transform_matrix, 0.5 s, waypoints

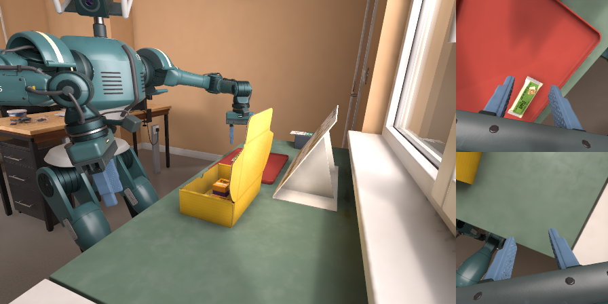R 370 -306 139, 17 14 -98, 59 -81 -2, 48. L 404 304 110, 1 0 -100, -94 -34 -1, 51. Base. Camera 765 -640 380, -38 87 -30, 91 41 3
right matrix: 0.791 0.588 0.167 0.370 0.571 -0.809 0.143 -0.306 0.219 -0.018 -0.976 0.139; gripper: 0.048
left matrix: 0.341 -0.940 0.012 0.404 -0.940 -0.341 -0.003 0.304 0.007 -0.010 -1.000 0.110; gripper: 0.051
base: 0.000 0.000 0.000

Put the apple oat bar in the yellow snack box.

right matrix: 0.792 0.588 0.167 0.369 0.571 -0.809 0.142 -0.306 0.219 -0.017 -0.976 0.139
left matrix: 0.079 -0.997 0.007 0.378 -0.997 -0.079 0.003 0.384 -0.003 -0.007 -1.000 0.109
